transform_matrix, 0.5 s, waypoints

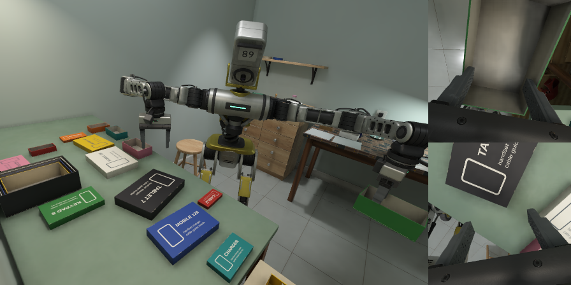R 370 -300 163, 0 0 -100, 34 -94 0, 78. L 519 447 177, 0 0 -100, 72 -70 0, 71. Base. Camera 1065 -29 526, -91 -6 -41, -12 99 11
right matrix: 0.939 0.343 -0.004 0.370 0.344 -0.939 0.004 -0.300 -0.002 -0.005 -1.000 0.163; gripper: 0.078
left matrix: 0.697 0.717 0.000 0.519 0.717 -0.697 0.003 0.447 0.002 -0.002 -1.000 0.177; gripper: 0.071
base: 0.000 0.000 0.000

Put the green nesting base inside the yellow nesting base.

right matrix: 0.939 0.343 -0.004 0.370 0.344 -0.939 0.004 -0.300 -0.003 -0.005 -1.000 0.162
left matrix: 0.697 0.717 0.000 0.519 0.717 -0.697 0.004 0.447 0.003 -0.003 -1.000 0.177; gripper: 0.075
base: -0.020 0.000 0.000
